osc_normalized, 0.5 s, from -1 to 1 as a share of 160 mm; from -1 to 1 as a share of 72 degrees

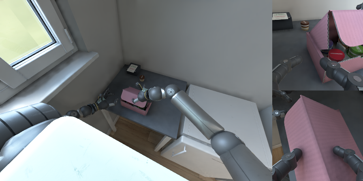R 507 219 162, 22 60 -77, 96 -26 8, 53, tips 0 -36 145, 23 102 129, 0 35 147, -23 102 129. L 456 377 105, 89 -37 -28, -38 -92 -1, 30, tips 0 13 144, 23 -91 137, 0 -35 146, -23 -94 136. Base. Head 26 52. Camera 121 36 784, 55 27 -79, 44 -90 0

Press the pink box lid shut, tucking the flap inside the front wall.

[0.021, 0.006, -0.152, 0.003, -0.213, 0.003, 0.16, 0.000, 0.000, 0.000, 0.000, 0.000, 0.000, 0.000, 0.000, 0.000, 0.000, 0.000, 0.000, -0.010, 0.031, 0.012, 0.000, 0.000, 0.000, 0.13, 0.000, 0.051, 0.001, 0.000, -0.034, -0.021, 0.000, 0.004, -0.001, 0.000, -0.028, -0.020, 0.000, 0.000, 0.000, 0.000, 0.000]
